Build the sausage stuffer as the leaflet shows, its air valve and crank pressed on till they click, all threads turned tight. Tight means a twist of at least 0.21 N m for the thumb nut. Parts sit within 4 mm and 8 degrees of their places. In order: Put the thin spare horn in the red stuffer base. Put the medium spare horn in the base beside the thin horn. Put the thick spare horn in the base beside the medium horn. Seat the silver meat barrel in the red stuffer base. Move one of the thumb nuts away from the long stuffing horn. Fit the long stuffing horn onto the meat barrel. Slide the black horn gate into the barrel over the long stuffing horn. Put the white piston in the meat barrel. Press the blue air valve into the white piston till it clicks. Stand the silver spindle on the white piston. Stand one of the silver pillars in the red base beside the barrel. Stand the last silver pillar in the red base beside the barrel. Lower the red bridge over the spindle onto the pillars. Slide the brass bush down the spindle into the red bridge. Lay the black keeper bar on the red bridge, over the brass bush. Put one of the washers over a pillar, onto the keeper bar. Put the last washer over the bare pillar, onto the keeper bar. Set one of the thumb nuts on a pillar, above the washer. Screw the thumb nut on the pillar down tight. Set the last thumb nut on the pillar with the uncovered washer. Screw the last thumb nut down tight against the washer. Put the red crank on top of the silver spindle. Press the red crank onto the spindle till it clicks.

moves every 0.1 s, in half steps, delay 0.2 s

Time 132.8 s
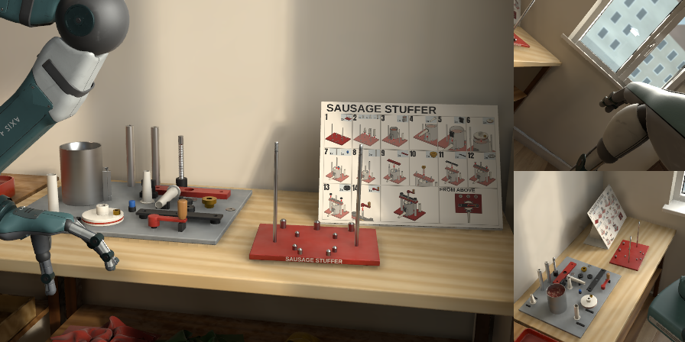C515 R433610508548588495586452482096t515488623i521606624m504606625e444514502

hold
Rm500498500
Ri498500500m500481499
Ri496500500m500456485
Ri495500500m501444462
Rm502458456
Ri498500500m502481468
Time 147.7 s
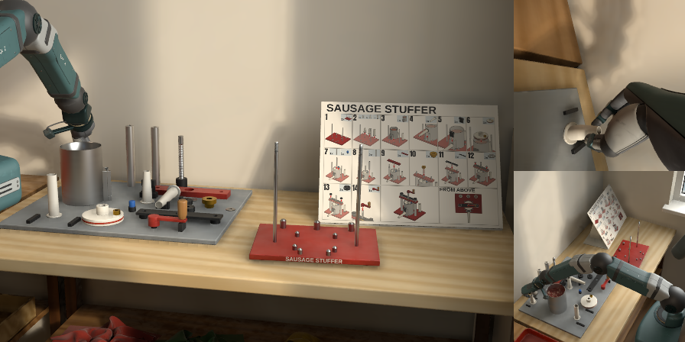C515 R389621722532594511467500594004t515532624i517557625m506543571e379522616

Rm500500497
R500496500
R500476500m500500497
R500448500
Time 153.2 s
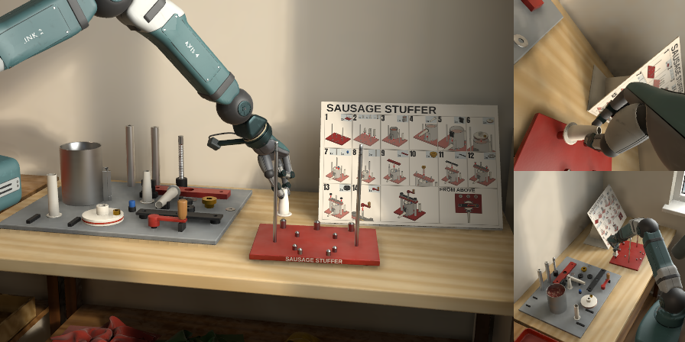C515 R515613635529594483551499586004t515532624i516558625m507545563e433505578

R501520498
R501520498
R501518498
R500518500
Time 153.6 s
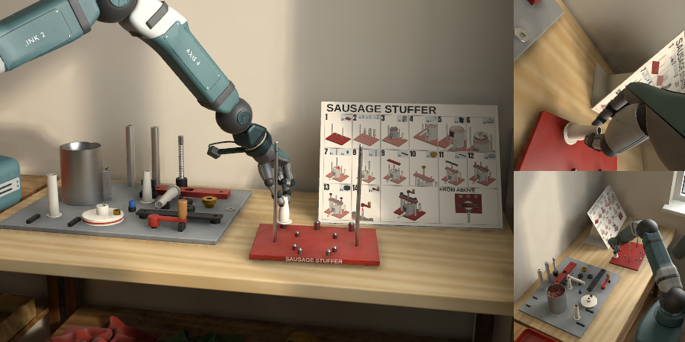C515 R515617634530594484552498585004t515532624i516558625m507545563e434507578

R500512500
hold
hold
hold
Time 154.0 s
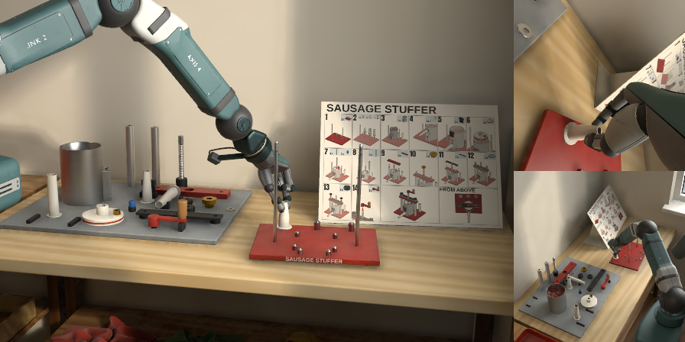C515 R515620634530594484552498585004t515532624i516558625m507545563e435509579

Rt502508498i501493498
Rt500499500i500499500
Rt500498500i500502500
Rt500496500i500504500
Rt500493500i499510500m500500502
Rt500493500i499510499m500500504
Rt500497500i499506500m500499504
Rm500499507
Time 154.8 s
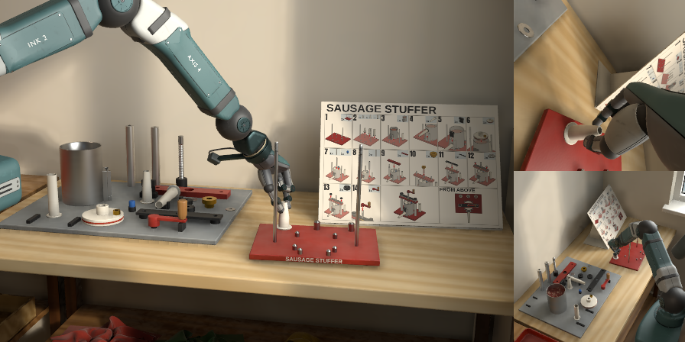C515 R515620634530594484552498585009t515529624i516561626m507545563e435509579

R499500502t500502500
Rm500501504
Rm500500502
Rm500500502
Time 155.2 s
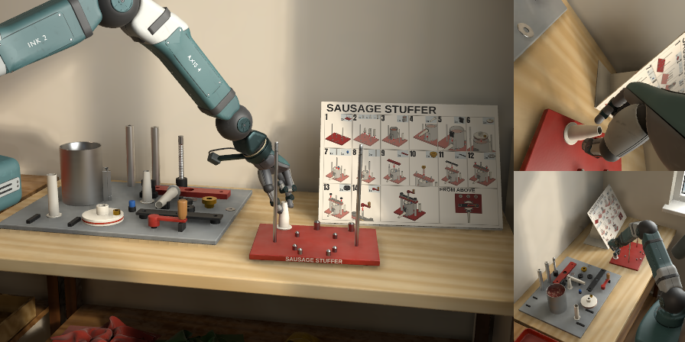C515 R515620634530594484552498585016t515525624i515569626m507543571e435509579

hold
Rm499500502
hold
R501498498
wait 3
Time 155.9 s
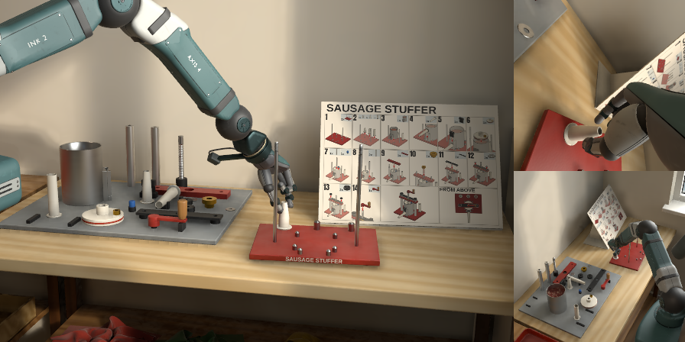C515 R515620634530594484552498585015t515526624i515569626m506543574e435509579

R501478498
R497454501502502501500t500495501i500504500
R485436514503502503500
R467436534504502508500t500496500
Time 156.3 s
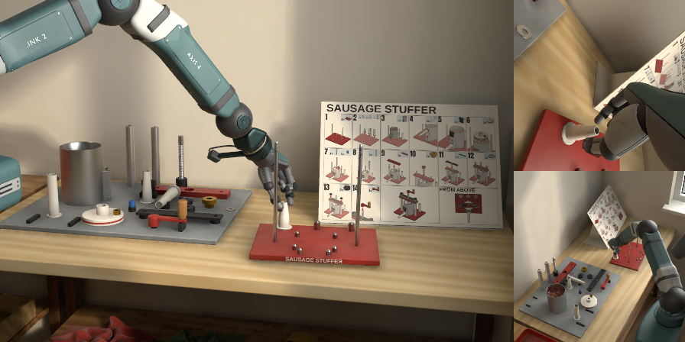C515 R515619634530594484552498585015t515526624i515569626m506543574e435508578

R445452554506500508500
R429472568506496508500
R417486573506494508500
R413488571505494510500
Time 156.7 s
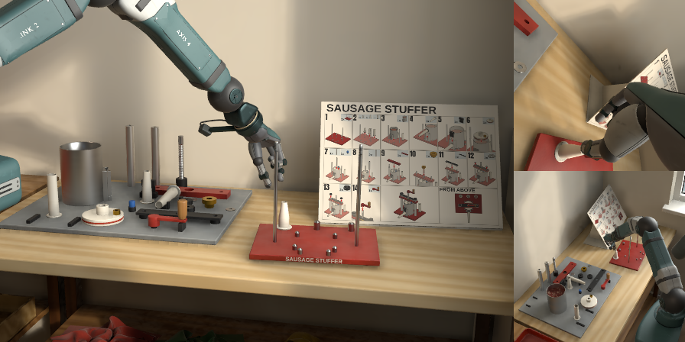C515 R509607640526596487553497585022t515521624i515573626m506544574e429500578

R410488568505494510500
R406488567503492509500
R405488565503492509500
R402490560503494509500
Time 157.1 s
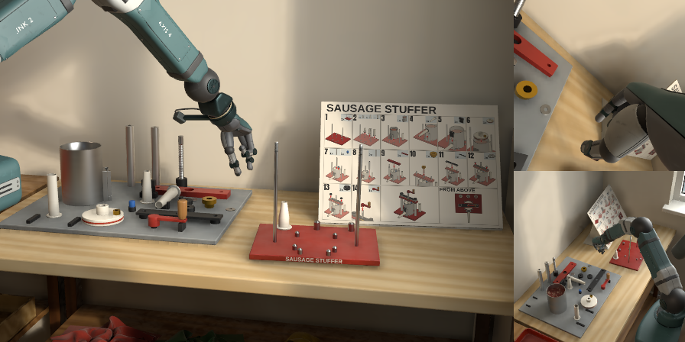C515 R490604656520598493549497587022t515521624i515573626m506544574e421497583

R399488557505494510500
R397488554503492509500
R396488552503492509500
R395488547503492509500
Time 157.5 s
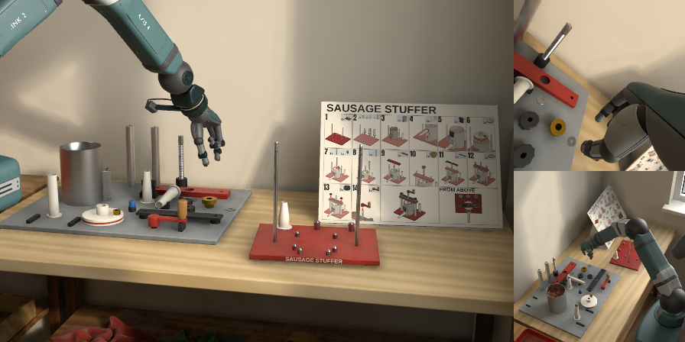C515 R470601668514599496545497589022t515521624i515573626m506544574e413494588

R393488542503494509500
R392490538503494511500
R395500535503496511500
R403514529501496511500
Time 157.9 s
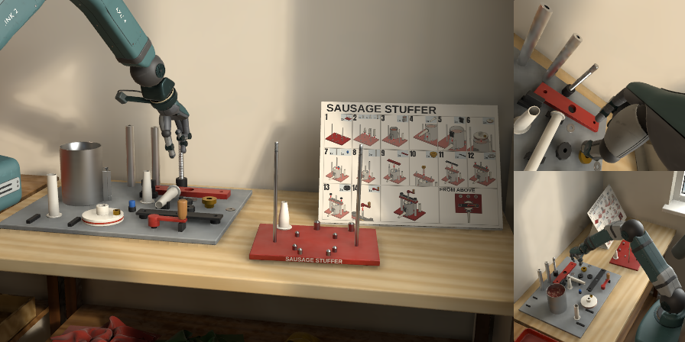C515 R449599677508600499540498592022t515521624i515573626m506544574e405491590

R433532519501500509500
R466544508500502506500
R489534503
hold
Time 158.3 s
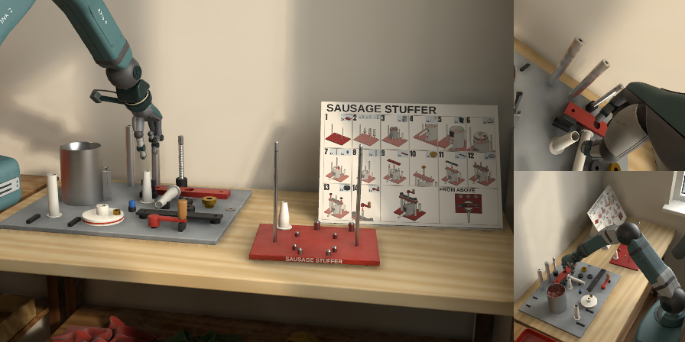C515 R433603682501600500539500592022t515521624i515573626m506544574e398491593

R496500501
hold
hold
hold
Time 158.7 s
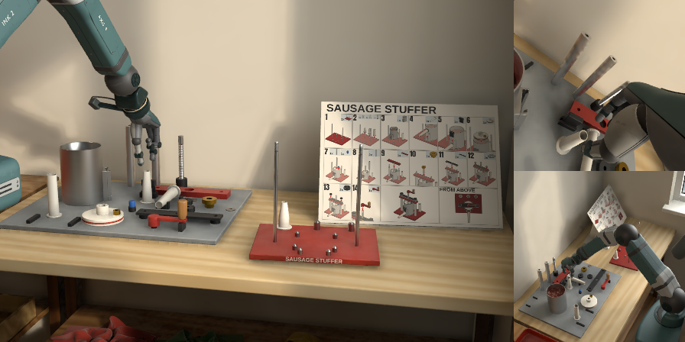C515 R431606682500600500539500592022t515521624i515573626m506544574e398493595

R500524500
R502546501
R502552501
R502540501
R501522498
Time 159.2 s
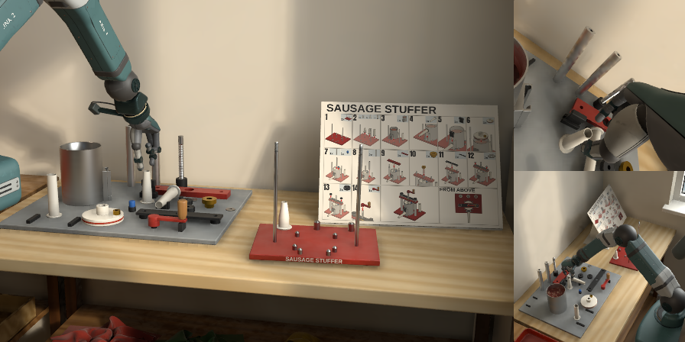C515 R431610682500600500539500592022t515521624i515573626m506544574e399495597

R500508500
hold
Rt500506500i500494500
hold
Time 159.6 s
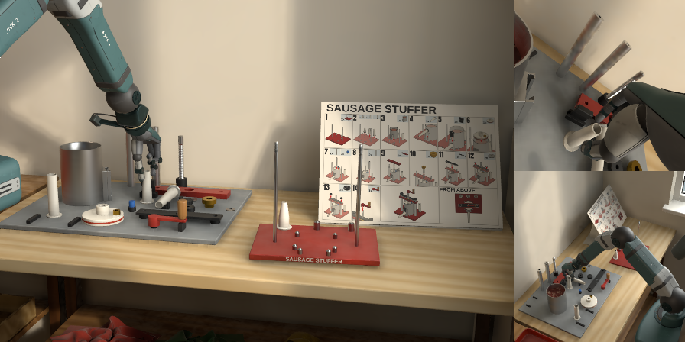C515 R432616682500600500539500592022t515521624i515573626m506544574e400499599

Ri500494500
Rt500504500i500493500
Rt500504500i500494500
Rt500504500i500493500
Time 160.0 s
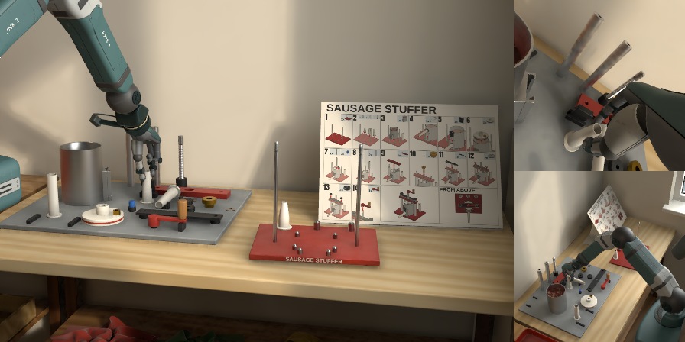C515 R432616682500600500539500592014t515526624i515568626m506544574e400499599

Rt500504500i501493500
Rt500504500i501493500
Rt500502499i501495498
Rt501509497i501491496m500500498
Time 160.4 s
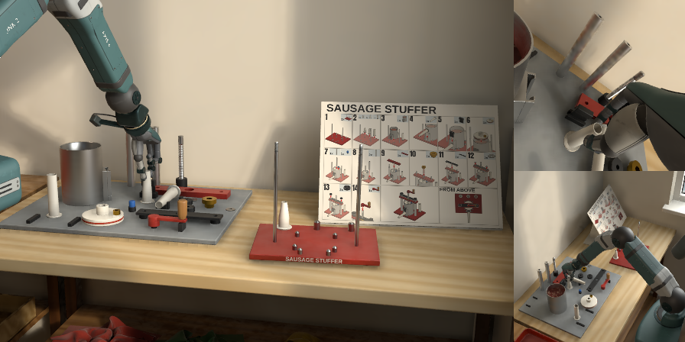C515 R432616682500600500539500592007t515530624i515561626m506544574e400499599

R498500499t501515495i502486494m501500497
Rt502517495i502486495
Rm500500497
R502500501m500500497
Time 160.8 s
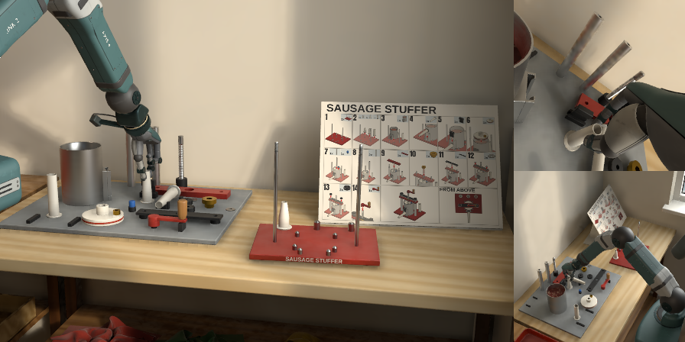C515 R432616682500600500539500592006t515530624i516558625m506544573e400499599

Ri503485494m500500497
Rm500500497
hold
R500496500m500500497
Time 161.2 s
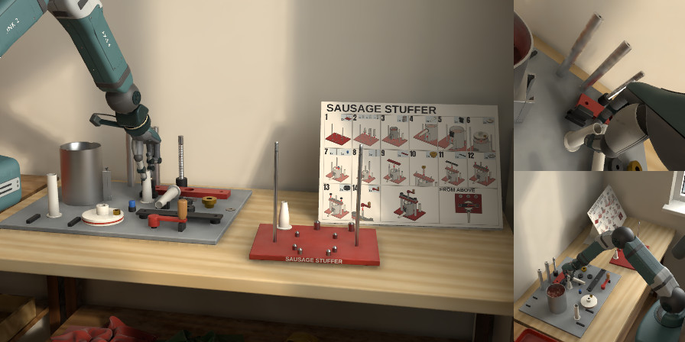C515 R432616682500600500539500592005t515531624i516558625m506544569e400499599

R501474498
R505450497500502500500m500500497
R528428496500506500500
R556422494500510500500i501486495m500501497
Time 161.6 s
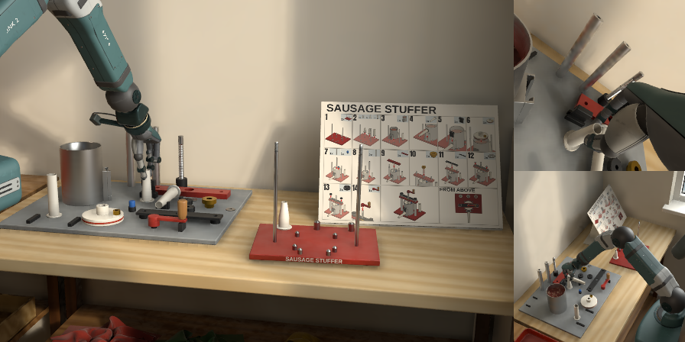C515 R432615682500600500539500592005t515531624i517558625m506544567e400497599

R585442489500514500500
R605470480500518500500
R617490475500520500500
R618496472500520500500
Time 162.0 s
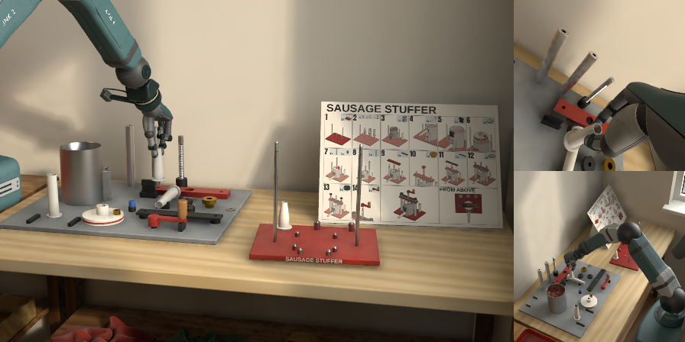C515 R442600681500600500545500589005t515531624i516558625m507545563e401492593

R616498465500520500500
R615496460500520500500
R617496454500520500500
R615496452501518498500
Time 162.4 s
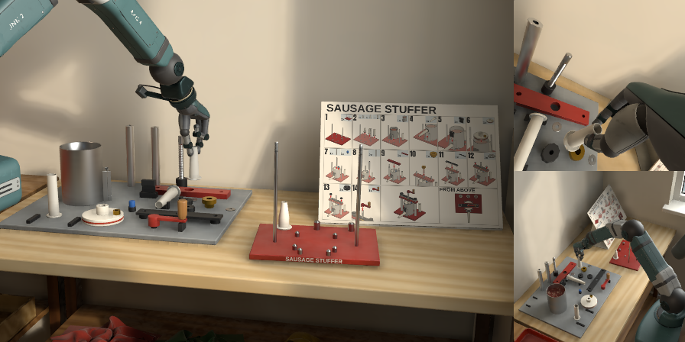C515 R462599676500600500556500583006t515531624i516558625m507545563e411495590

R611498446501518498500
R610496442500518500500
R607498439500518500500
R606496436500518500500
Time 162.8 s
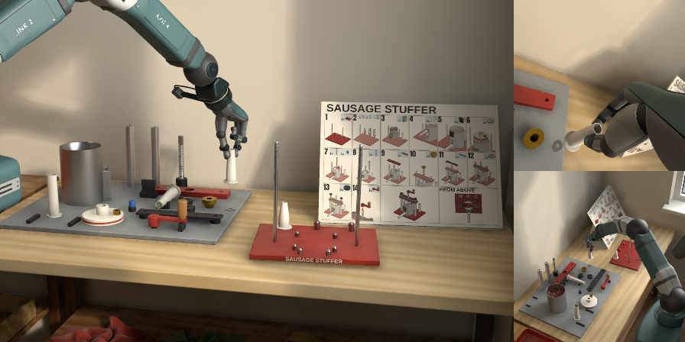C515 R487598666500600500568500573006t515531624i516558625m507545563e420499587

R602498433501518498500
R600496428501518498500
R596498425500518500500
R595498423500518500500
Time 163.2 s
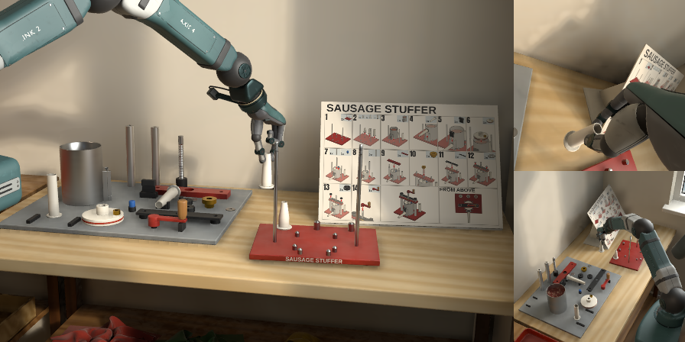C515 R506598655499600500576501565006t515531624i516558625m507545563e429504582

R589512423501518498500
R579526428501516498500
R551544451
R524552476500504500500
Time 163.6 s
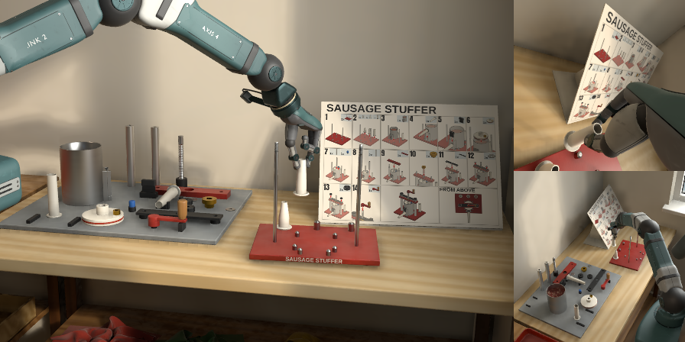C515 R527598638500600500584500554005t515531624i516558625m507545563e437510576

R504538493t503516495
hold
R501500496501500498500
hold
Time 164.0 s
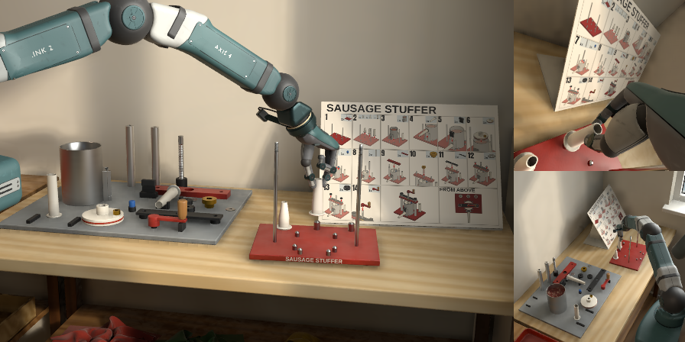C515 R534607632499600500587500549005t515531624i516558625m507545563e441517574

hold
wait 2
R499498502
R499498504
hold
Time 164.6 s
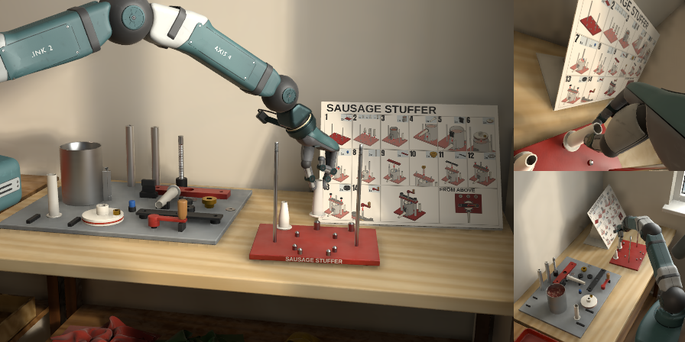C515 R534607632500600500587500550005t516531624i516559625m507545563e441516574

hold
hold
R499510496
R500520494
R502524494
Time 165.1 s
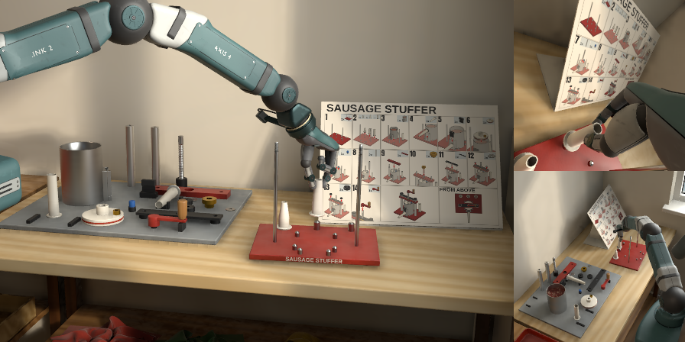C515 R534607632500600500587500550005t516531624i516559625m507545563e441516574

R503522499
R500520500
R501520498
R501518498
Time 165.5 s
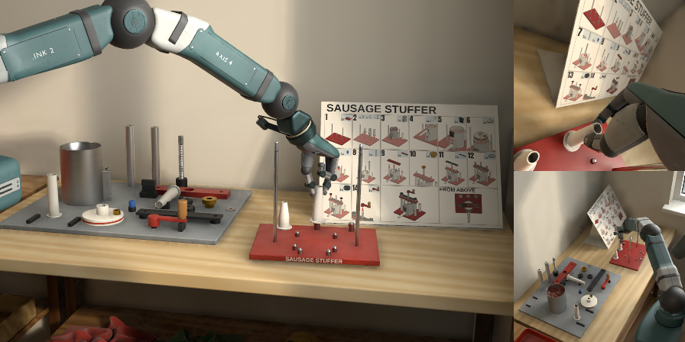C515 R534611631500600500587500549005t516531624i516559625m507545563e442519575

R501518498
R500512500
hold
hold
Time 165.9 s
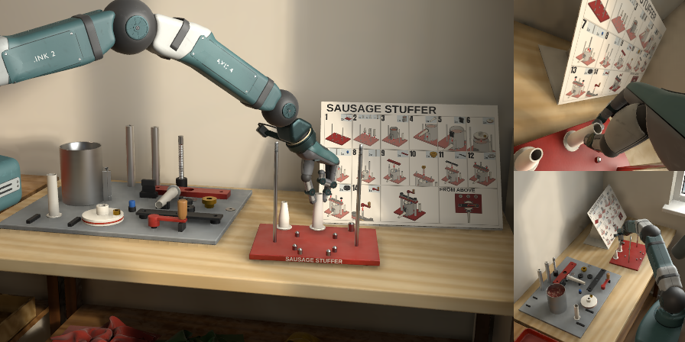C515 R534614631500600500587500549005t516531624i516559625m507545563e443521575

hold
Rt501508498i501493498
Rt500501500i500499500
Rt500498500i500502500
Rt500496500i499504500
Rt500491500i499511500m500500502
Rt500491500i500511499m500497504
Rt500497500i500507500m500500505
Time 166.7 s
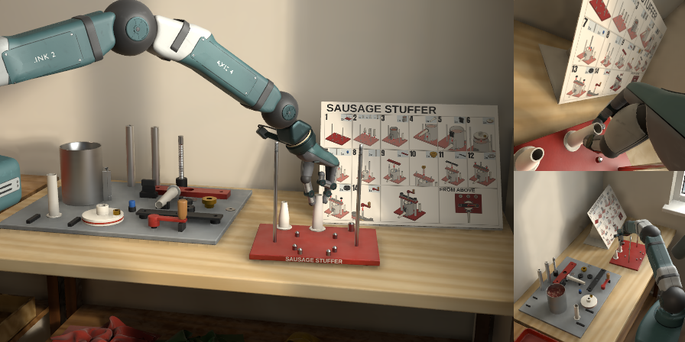C515 R534615631500600500587500549009t516529624i515561626m507545563e443521575

Ri500502500m500499507
R499500502m500500506
Rm500500506
Rm500500502
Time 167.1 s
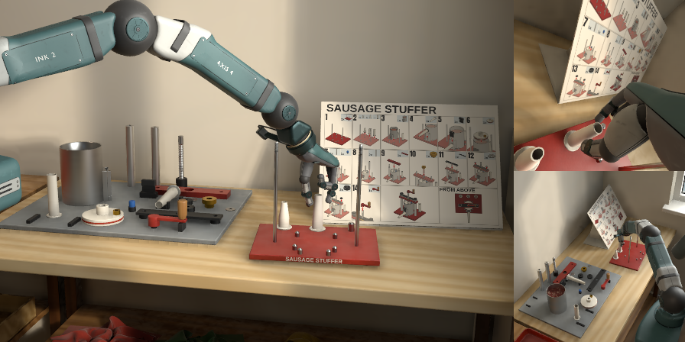C515 R534615631500600500587500549020t516523624i515571626m507544568e443521575

Rm500500502
hold
hold
Rt499500500
hold
R501500498
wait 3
